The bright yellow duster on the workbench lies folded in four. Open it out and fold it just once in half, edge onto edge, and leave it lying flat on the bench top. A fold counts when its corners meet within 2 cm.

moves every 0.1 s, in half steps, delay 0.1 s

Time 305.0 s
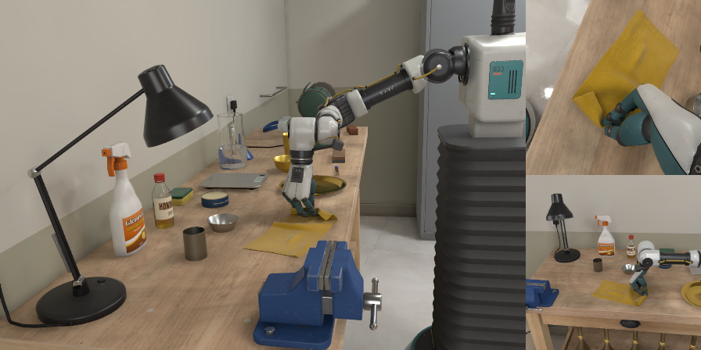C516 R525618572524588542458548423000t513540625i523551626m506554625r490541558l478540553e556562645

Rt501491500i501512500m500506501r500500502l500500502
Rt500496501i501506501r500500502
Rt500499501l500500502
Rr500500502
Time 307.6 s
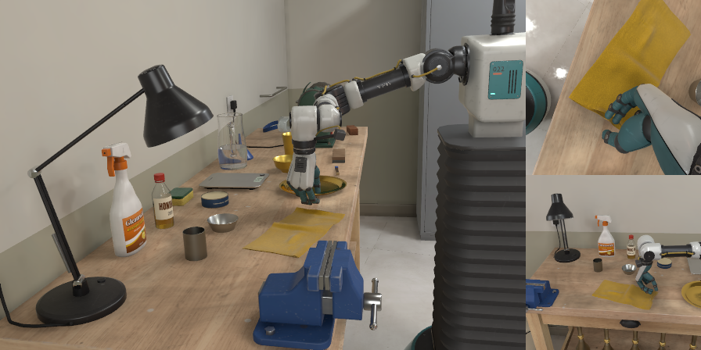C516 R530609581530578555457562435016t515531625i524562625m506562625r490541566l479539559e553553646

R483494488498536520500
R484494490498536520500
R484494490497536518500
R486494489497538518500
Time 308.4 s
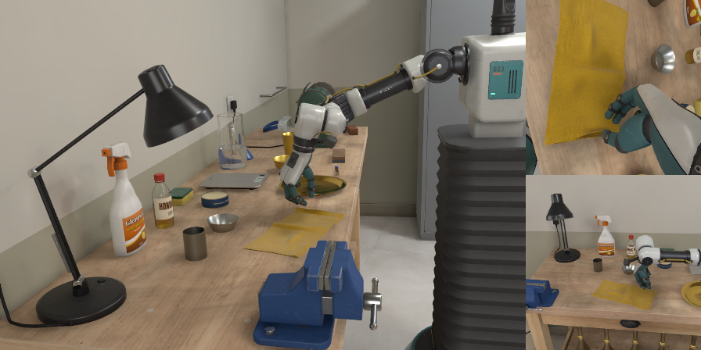C516 R523609575532588535417544465016t515531625i524562625m506562625r490541566l479539559e555560644

R486494489494536521500
R486494489494536521500
R487494490492536519500
R487496490494534518500
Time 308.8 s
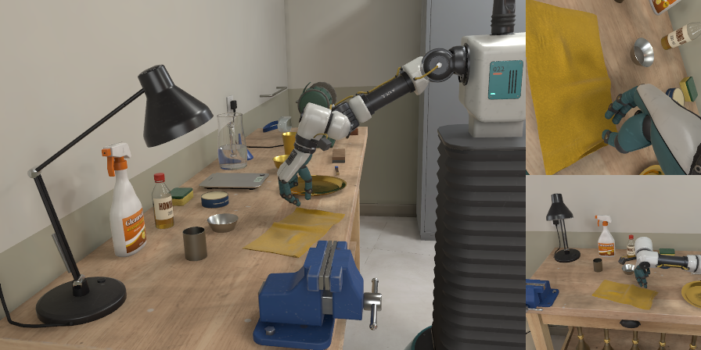C516 R519608572527594523406531485016t515531625i524562625m506562625r490541566l479539559e558567641

R487494490492536519500
R487496490492536519500
R487496490492536519500
R487496490492534519500
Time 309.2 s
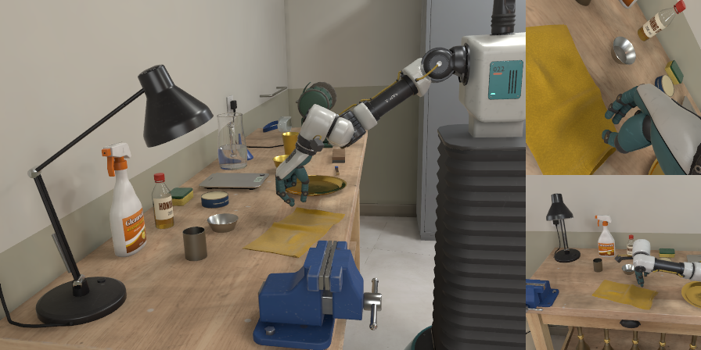C516 R516608570519597512402518508016t515531625i524562625m506562625r490541566l479539559e562574636

R488496489491534520500
R487494487492534522500
R487496487492534522500
R488496489495536517500
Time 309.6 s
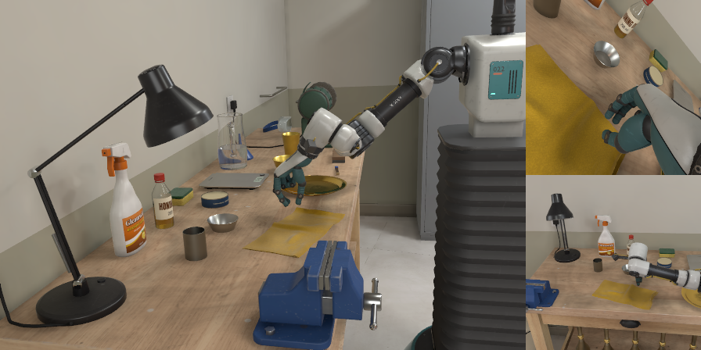C516 R512608567507600503405506530016t515531625i524562625m506562625r490541566l479539559e567581629

R490496490497536513500
R495496494501524507500
R500496497
hold
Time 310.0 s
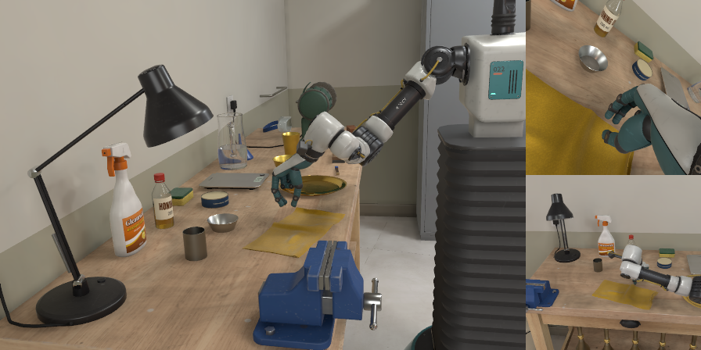C516 R510608565500600500412500548016t515531625i524562625m506562625r490541566l479539559e572584620

hold
hold
hold
R521502481497490503500t500489500i500511500m500512500
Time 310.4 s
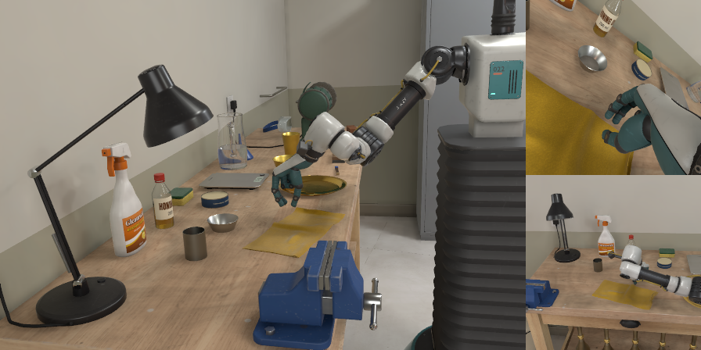C516 R510608565500600500412500548016t515531625i524562625m506562625r490541566l479539559e572584619

R537510463497480505500t500477500i500523500m500524500
R548530454498478501500t500475500i500525500m500525500
R541544459502484499500
R527536473502492496500
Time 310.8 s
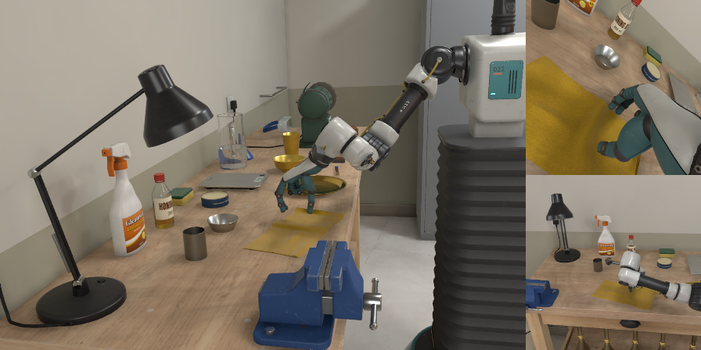C516 R517612558499600499408499538062t515509625i524586626m506586626r490541566l479539559e577588618

hold
hold
hold
hold
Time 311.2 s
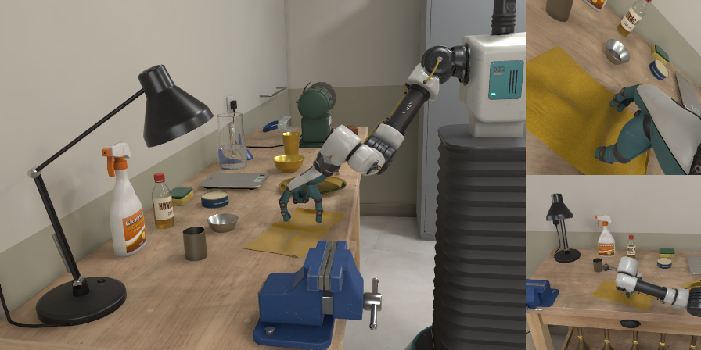C516 R519616556500600500407500536070t515504625i524589625m506589625r490541566l479539559e580591615

hold
R497504493501500502500
R492514483
R493522485500500503500
R494520492500498503500
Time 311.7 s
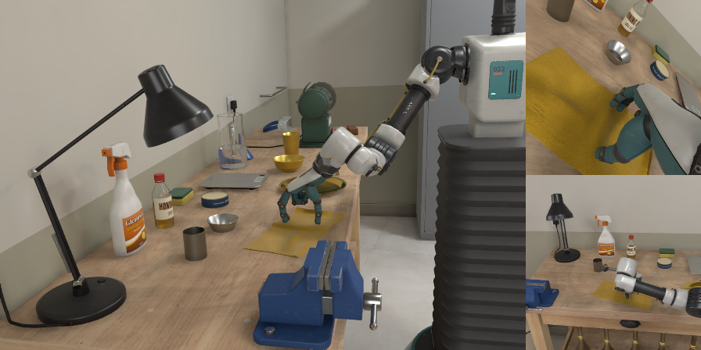C516 R518617555500600501407500536070t515504625i524589625m506589625r490541566l479539559e581591613

R483512501501490502500
R468502508500482500500
R458498511500476500500
R454498514498474501500
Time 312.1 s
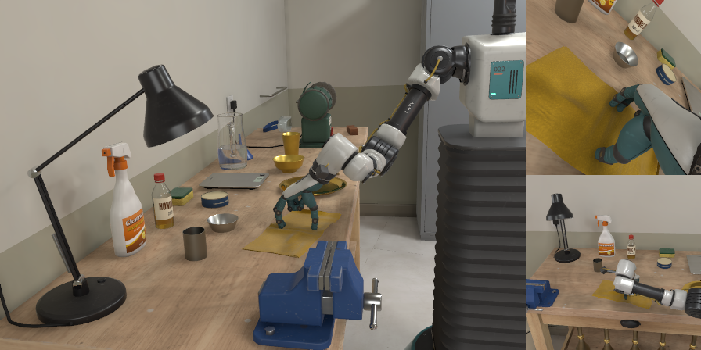C516 R514620554499600501405499530071t515503625i524589625m506589625r490541566l479539559e581590613

R455498511498474501500t500502500
R458498511500476500500m500501500
R474498506500484500500t500503500
hold
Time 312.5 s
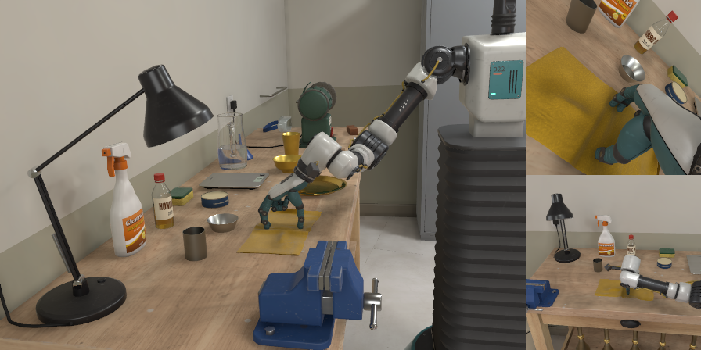C516 R505620556499600500401499514071t515503625i524589625m506589625r490541566l479539559e575587619

Rm500502500
hold
hold
hold
R498468522498506501500t501501500
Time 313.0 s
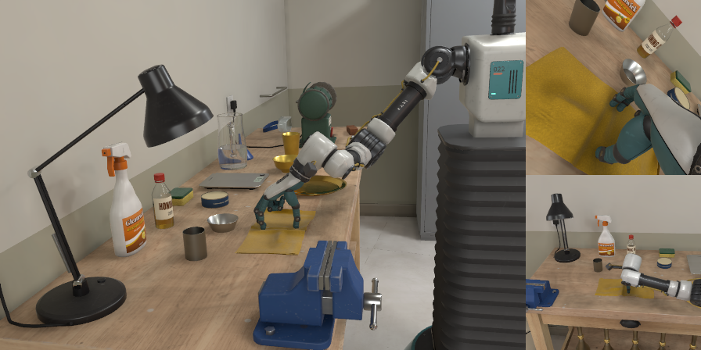C516 R503620556499600500401499511070t515504624i524589625m506590625r490541566l479539559e574586620

R492442545497514500500
R485436574499524498500
R484454585500528497500t500499500m500499500
R489474563502520499500
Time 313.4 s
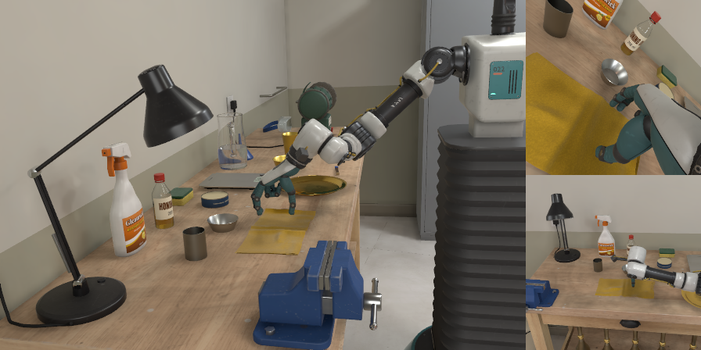C516 R501612566500600499402500522069t515505624i524589625m506590625r490541566l479539559e568582628

R499486527
R504494502502502499500
R503496497
hold
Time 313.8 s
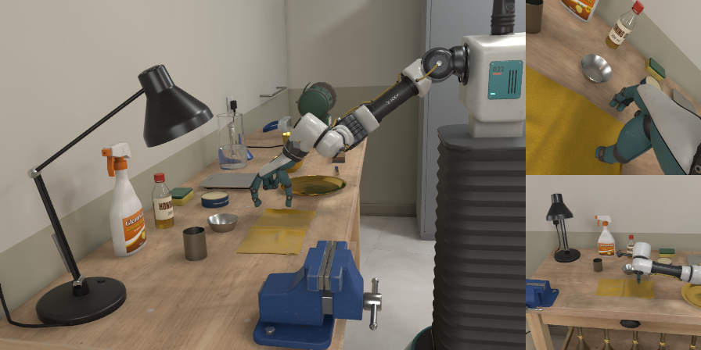C516 R500610571500600500404500528070t515505624i524589625m506590625r490541566l479539559e563576635

Rt500515500i497506500m498506500
Rt499529500
Rt500528500
Ri499502500
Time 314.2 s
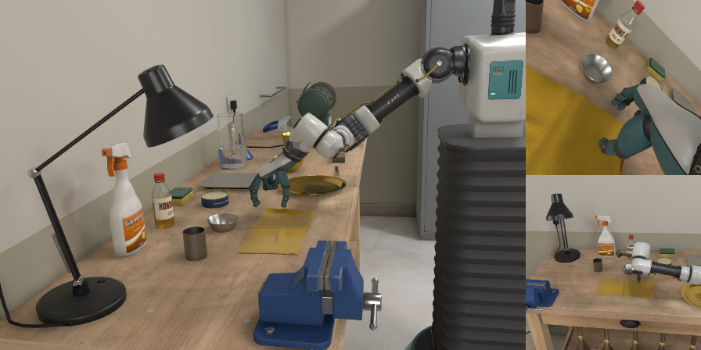C516 R500610571500600500404500528056t515523625i522595625m504595625r490541566l479539559e564576634

Rm500501500
hold
hold
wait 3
R495520494501496504500
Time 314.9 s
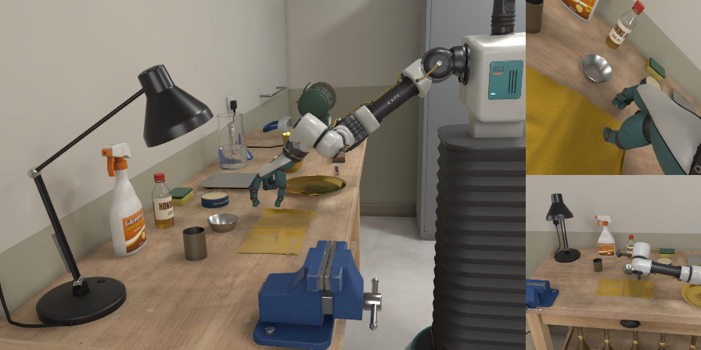C516 R500610571500600500404500528046t515535625i521596626m504596625r490541566l479539559e564577634

R492540486502494509500
R494538487
R499514493501498504500
hold
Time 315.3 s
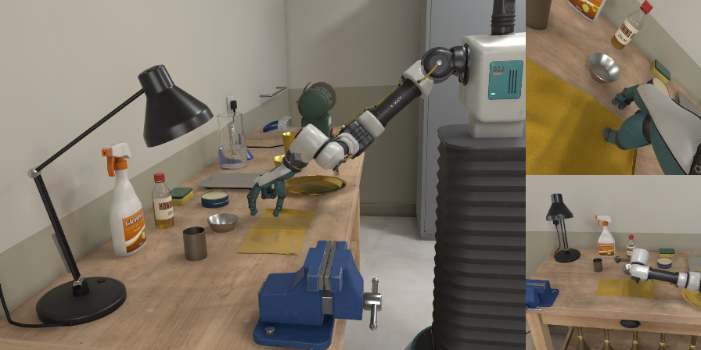C516 R498616569497600501403497525046t515535625i521596626m504596625r490541566l479539559e567581631

R503496503
hold
R501500502
R501506502
